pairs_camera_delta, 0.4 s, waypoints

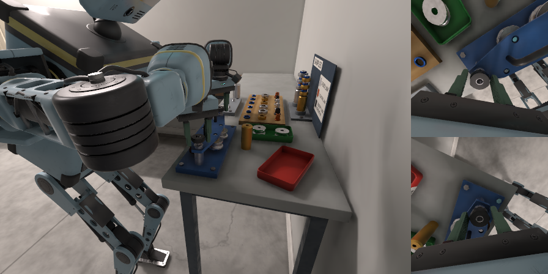R -21 7 596, 4 89 46, -95 18 -27, 48. L 58 -112 826, 4 90 44, -87 24 -42, 48. Base. Camera 374, -4 -89 -45

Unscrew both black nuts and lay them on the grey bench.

R: position x=+0 y=+0 z=+0 rotation rx=+0.5 ry=+10.6 rz=+5.2 grip=-20 | L: position x=+0 y=+1 z=+0 rotation rx=+0.4 ry=+10.8 rz=+5.5 grip=-20 | base forward=+0 left=+0 turn_left=+0.0
